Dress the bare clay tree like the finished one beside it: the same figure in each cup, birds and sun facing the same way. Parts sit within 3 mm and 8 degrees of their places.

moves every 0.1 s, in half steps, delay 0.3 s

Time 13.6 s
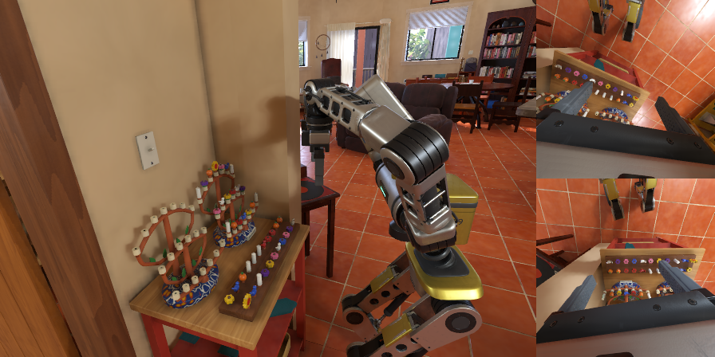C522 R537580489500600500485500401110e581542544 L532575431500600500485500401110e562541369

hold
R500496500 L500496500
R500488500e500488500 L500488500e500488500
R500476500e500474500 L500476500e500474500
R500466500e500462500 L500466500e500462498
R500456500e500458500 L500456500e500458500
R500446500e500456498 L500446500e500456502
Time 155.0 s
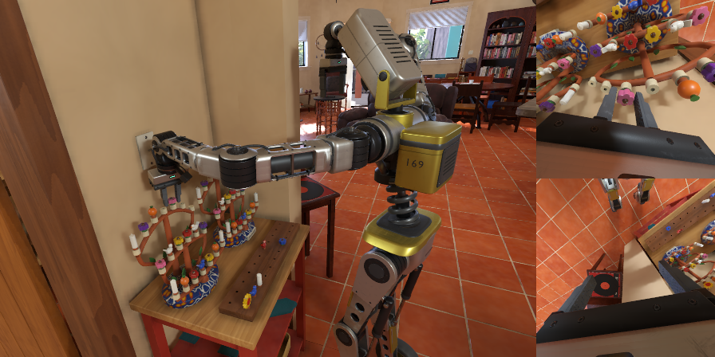C522 R561535536500600500428500430110e629498553 L417604460484597520422500437031e482556404

L576498470502490502489
L593526462502488502500
L594542464504486502500
L592554466504482502500
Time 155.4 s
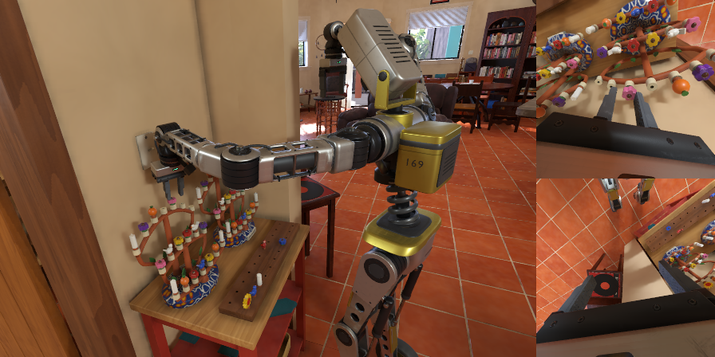C522 R561535536500600500428500430110e629498553 L425598457482596520424499435027e486556395

L588560465506480503500
L586564465506478503500
Re502500500 L582568467506474505500e558502448
L580570468505474507500e553502455
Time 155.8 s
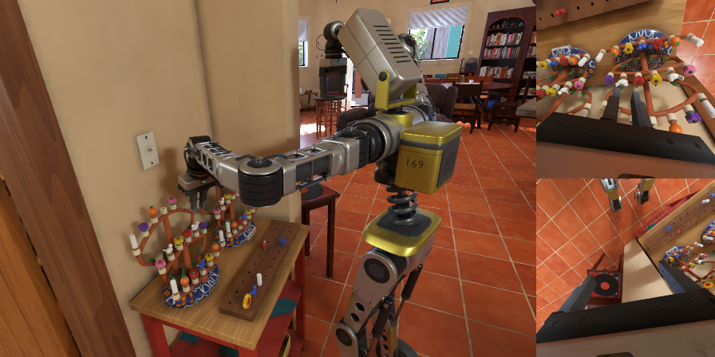C522 R561535536500600500428500430110e629498553 L445609449476595520433499426020e499557378

L578570470505476507500e548498463
L576574468504476504500e539494472
L574576470504478504500
L571578472504482504500
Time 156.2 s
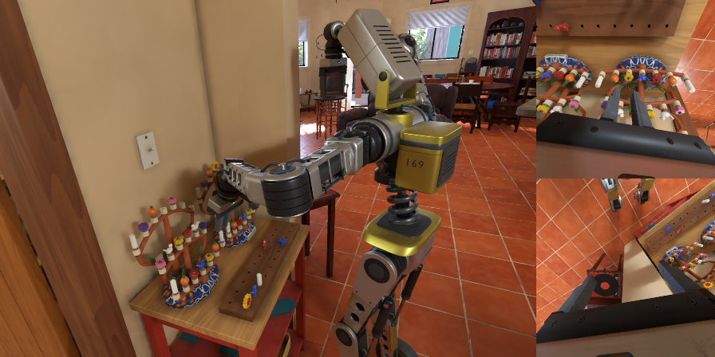C522 R561535536500600500428500430110e629498553 L462624442468593519448499414020e510557369

L567580473504484504500
L557576476502488504500
L544568483500492502500
L527556489
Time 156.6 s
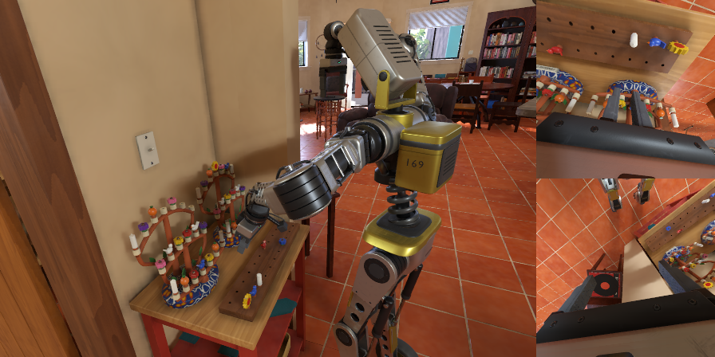C522 R561535536500600500428500430110e629498553 L478641436463591516461500408020e514555366

L513544493500496500500e467504523
L504526496e476500518
hold
hold
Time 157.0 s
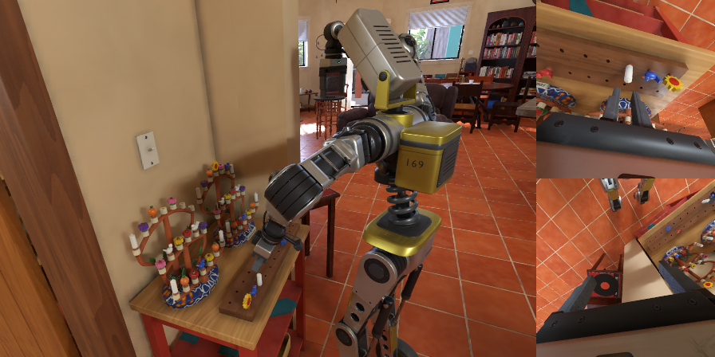C522 R561535536500600500428500430110e629497553 L484653433461591515465500406020e509557370

hold
hold
L498514502
L498528502500500502500
L498536500e465510526
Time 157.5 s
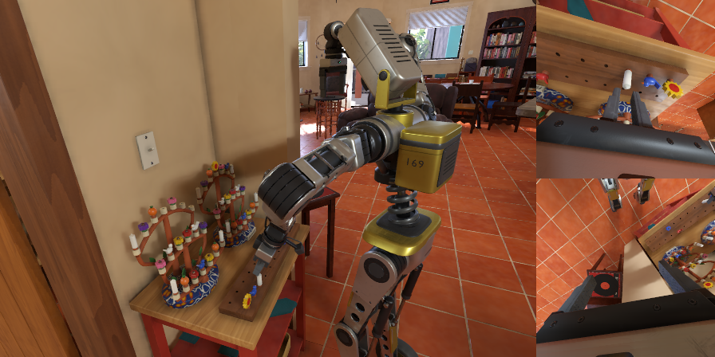C522 R561535536500600500428500430110e629497553 L485654433461591514465500406020e507557371

L500536498e467510527
L502530500e475510523
L500520502e484506514
Le491504505
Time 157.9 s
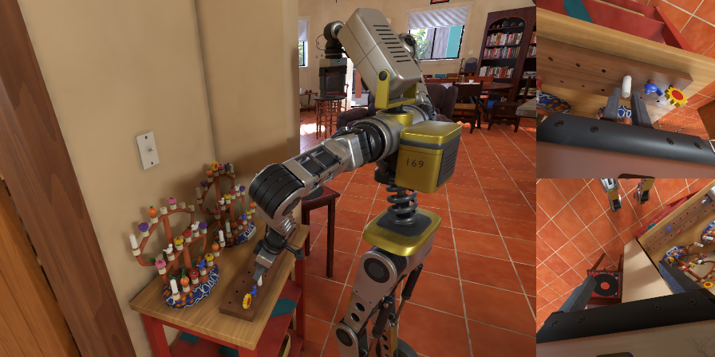C522 R561535536500600500428500430110e629497553 L484661433460591514466500406020e501559376

L500502500
hold
hold
L502500500500500500491
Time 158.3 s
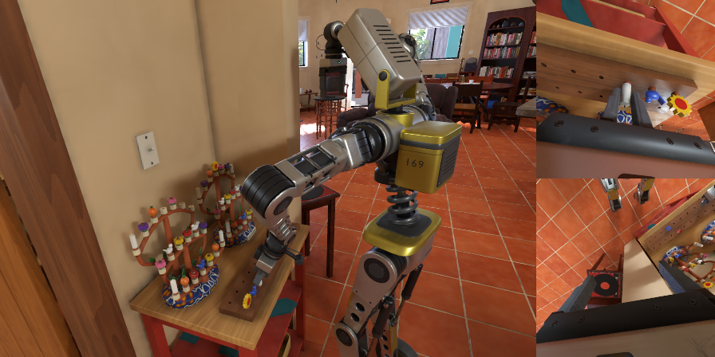C522 R561535536500600500428500430110e629498553 L484664433460591514465500406020e499560378

hold
L500502500
hold
L500488500
L500466500e520480478
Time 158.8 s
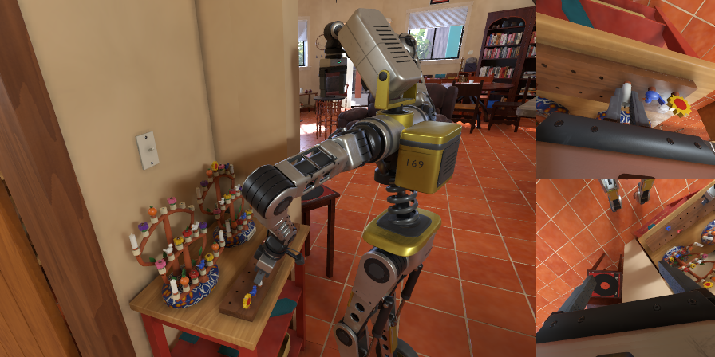C522 R561535536500600500428500430110e629498553 L484664433460591514465500406014e499560378

Re500498502 L491442507e531470471
L476428518e533470473
L461426530
L445430542
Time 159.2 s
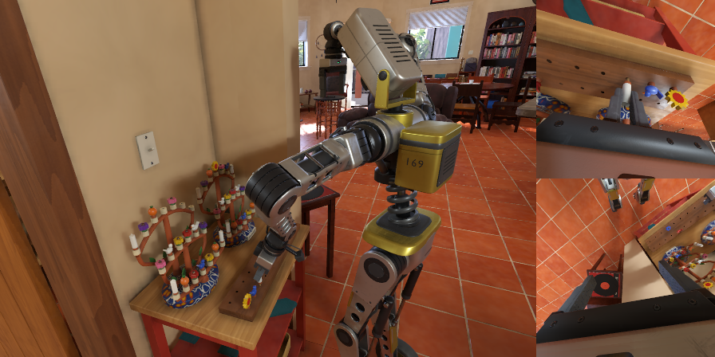C522 R561535536500600500428500430110e629497553 L484657434460591515465500406014e503557374

L436434549
L434438551
L434440553500502500500
L434440553
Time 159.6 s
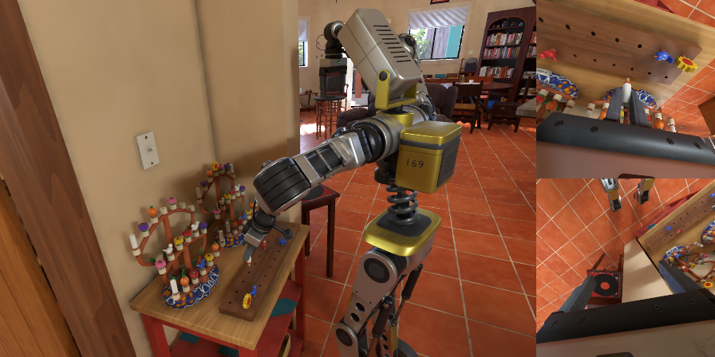C522 R561535536500600500428500430110e629498553 L473642442460591514465500406014e505555373

L432442553
L432442553
L432442553
L432442553
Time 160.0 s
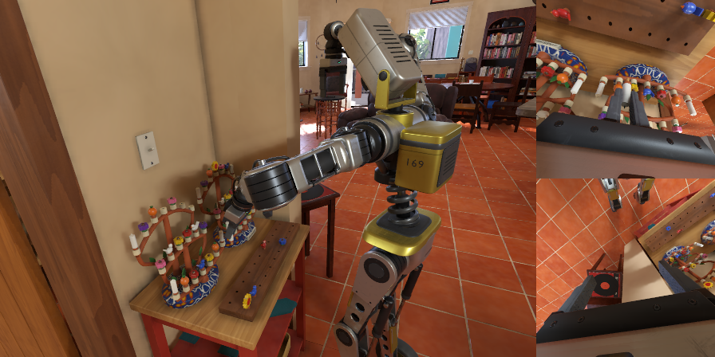C522 R561535536500600500428500430110e629497553 L457627455461591515465500407014e498557379

L432444553
L432444555
L432446553
L432448553e467494563
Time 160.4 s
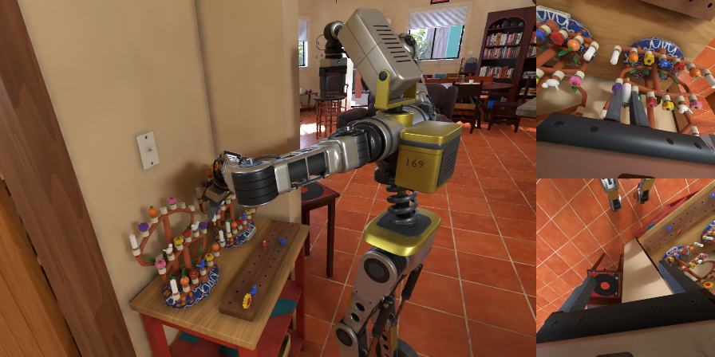C522 R561535536500600500428500430110e629497553 L444616465461591515465500406014e490559389

L438456550e471490561
L445468542e476488556
L461488530e485498543
L478508516
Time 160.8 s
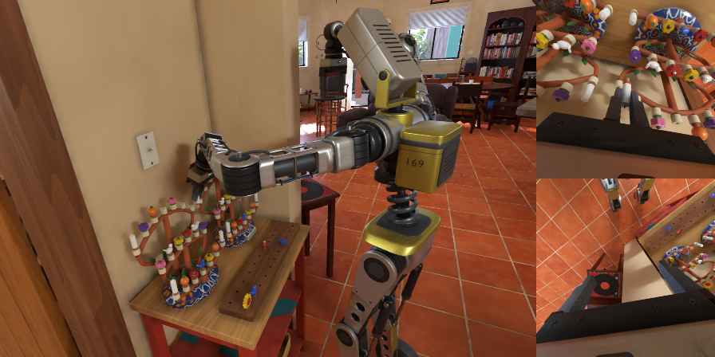C522 R561535536500600500428500430110e629497553 L430605476461591515465500406014e483558403

L492518503
hold
hold
L502500500
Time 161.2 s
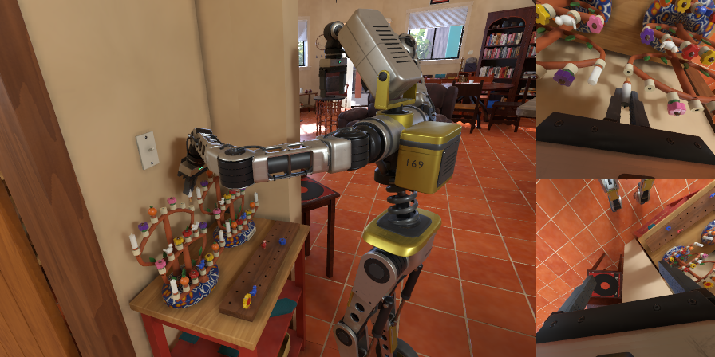C522 R561535536500600500428500430110e629498553 L424605480460591515465500406014e480559409

hold
L500506500
L500518500
L500524502
L500522502
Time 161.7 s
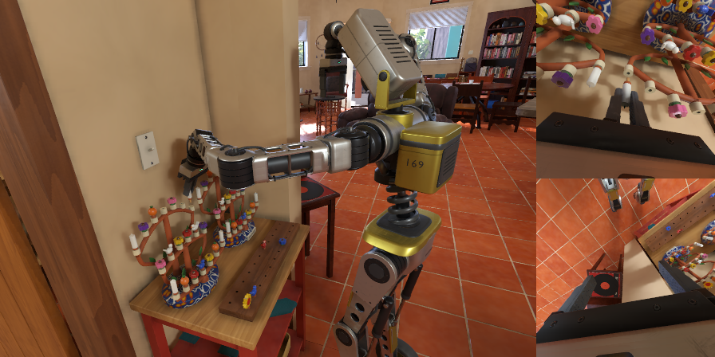C522 R561535536500600500428500430110e629498553 L424607480460591515465500406014e481559409

L500514500
hold
hold
L500500500
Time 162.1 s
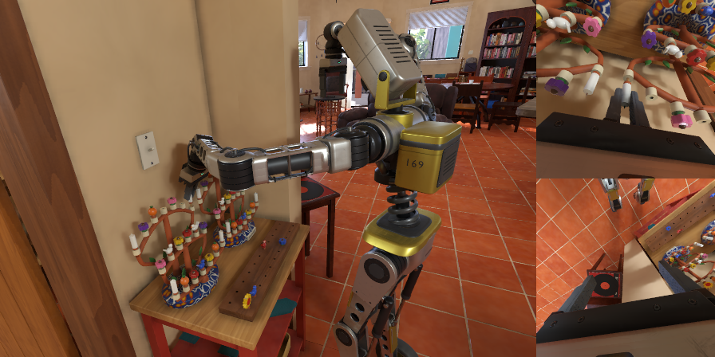C522 R561535536500600500428500430110e629498553 L424610480460591515465500406014e480560409

hold
L500504500
L500512500
L500514500
L500510500
L500504500500500500510
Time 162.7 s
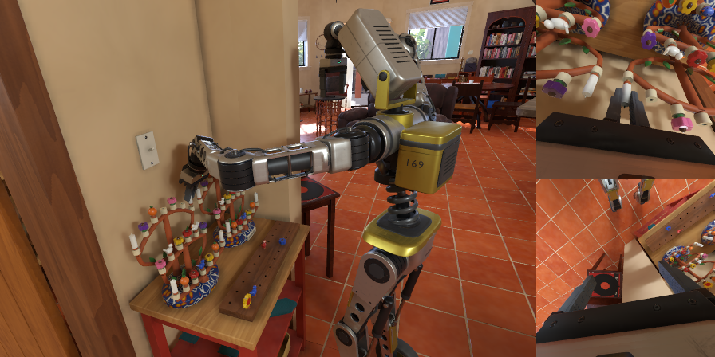C522 R561535536500600500428500430110e629498553 L424612480460591515465500406014e481560409

L500500500500500500506
L500500500
hold
L500486500
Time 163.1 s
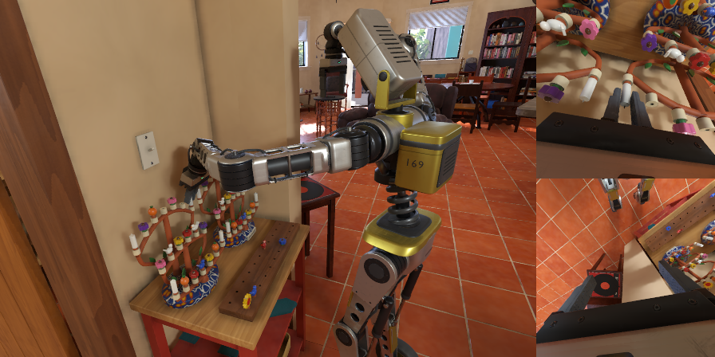C522 R561535536500600500428500430110e629498553 L424613480460591515465500406021e481561409

L500462500
L513452487500496500500
L536464466500488500500
L552488443500478500500
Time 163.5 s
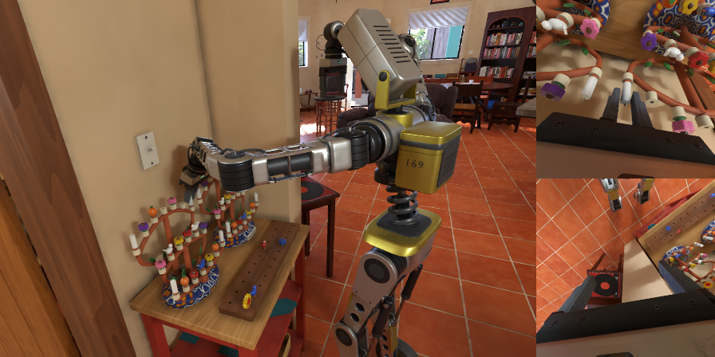C522 R561535536500600500428500430110e629498553 L424609480460591515465500406020e481560409

L562514428500470500500
L567534423500464498495
L567544421500456498500
L563548420500446500500
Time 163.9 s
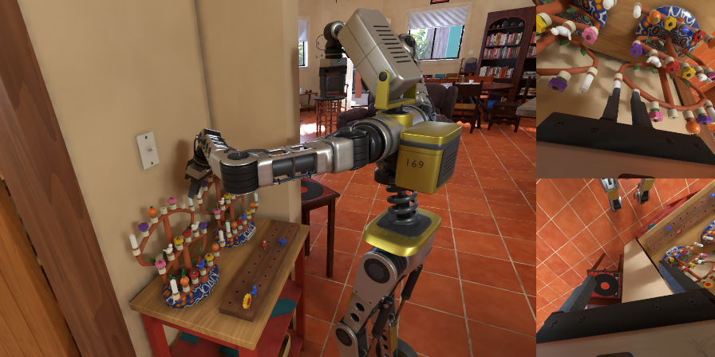C522 R561535536500600500428500430110e629498553 L434606470458590509479500402020e485559398

L561550420500440500500
L559550420500434498500
L559550422500432498500
L557552424500432500500
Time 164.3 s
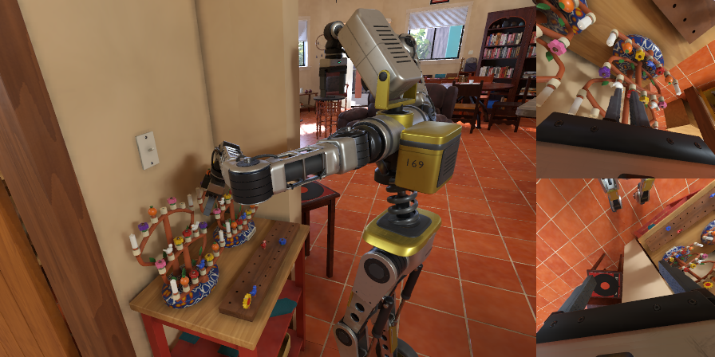C522 R561535536500600500428500430110e629498553 L450617450458590491522500403015e491559387

L557554422500432500500
L555556421500434500500
L555560421500440500500
L551562423500448500500
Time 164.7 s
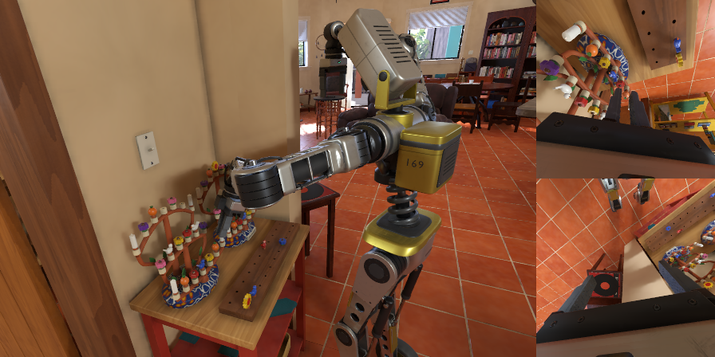C522 R561535536500600500428500430110e629498553 L460627436467591474562500422015e495559382

L548564427500458498500
L541564434500466498500
L534562443500474500500
L522554460500482500500
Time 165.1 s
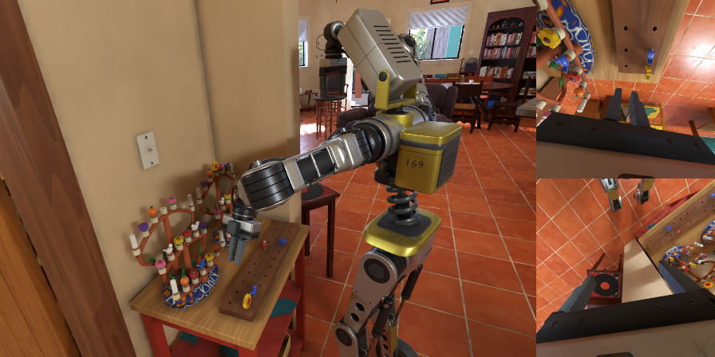C522 R561535536500600500428500430110e629498553 L472640419479591463587500451015e499557378

L513546477500490500500
L505532490500496500500
hold
hold
